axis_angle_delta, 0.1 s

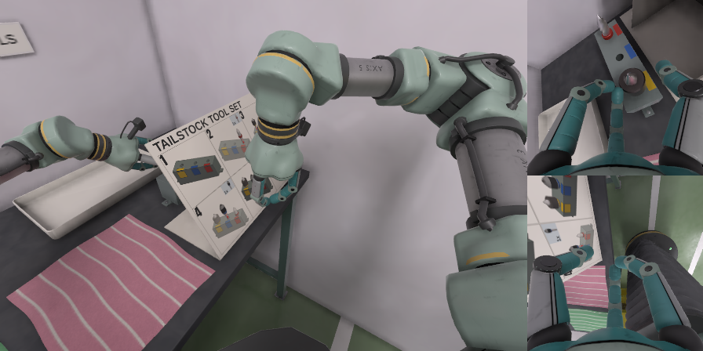R 418 -178 180, 17 0 -99, -99 0 -17, 24, tips 0 -43 146, 7 4 147, -8 4 147. L 735 12 127, 40 -69 -60, -84 -54 5, 40, tips 0 70 147, 8 -5 147, -5 1 145. Base. Camera 108 -34 488, 74 -31 -60, -39 -92 0

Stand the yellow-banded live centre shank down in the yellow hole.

right position: 0.0 0.0 0.0; rotation: -0.98 -0.21 0.00 0.1; gripper: 2.3; thumb: 0.0 0.0 0.1; index: -0.1 0.0 -0.1; middle: 0.1 0.1 0.0
left position: -1.1 2.0 3.9; rotation: 0.75 0.55 0.38 5.2; gripper: 3.9; thumb: 0.0 -0.2 0.1; index: -0.1 0.0 0.0; middle: 0.2 0.2 -0.2
base: 0.0 0.0 0.0
